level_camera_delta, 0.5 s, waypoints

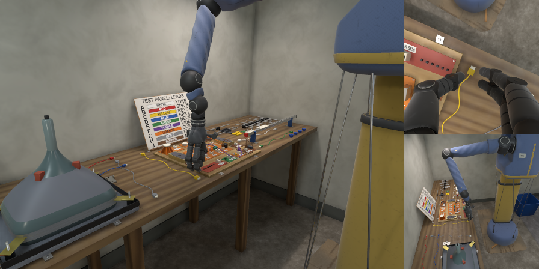R -17 445 1011, -1 100 0, -40 0 -92, 29, tips 0 -26 177, 15 25 178, -15 25 178. Base. Camera 1232, 0 29 96, 100 0 0

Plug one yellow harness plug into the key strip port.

R502550501499496500499t500500500i500500500m500500500 B500500500
